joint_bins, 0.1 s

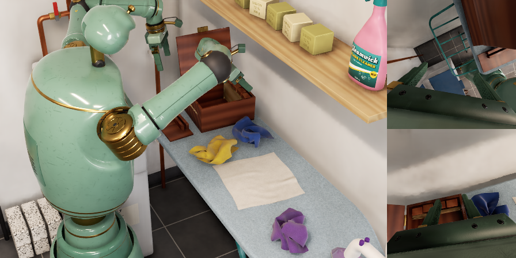R joints 127 -1 -117 84 -125 76 73, 614 39 1022, 67 -3 -75, -4 -100 1, 50. L joints 130 75 -104 125 136 -106 50, 418 311 1031, 14 -11 -98, -57 -82 0, 110. Torso joints 264. Base. Camera -237 -1411 2016, 33 74 -58, 91 -42 -1

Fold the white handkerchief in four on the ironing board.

128 131 129 132 130 126 123 122 128 127 128 129 129 126 128 246 128 128 128 128
